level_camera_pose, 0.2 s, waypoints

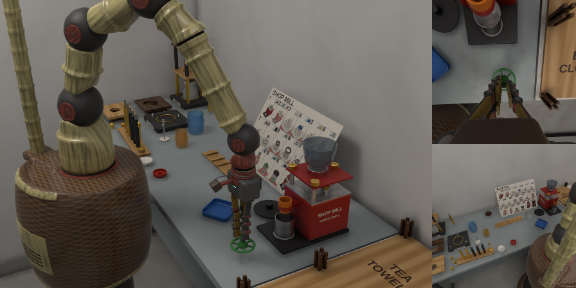R 60 818 1155, 0 100 -1, 45 -1 -89, 12. Camera 907, -1 43 90, 100 2 0
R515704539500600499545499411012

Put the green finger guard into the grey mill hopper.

R520682541500600500544500410008
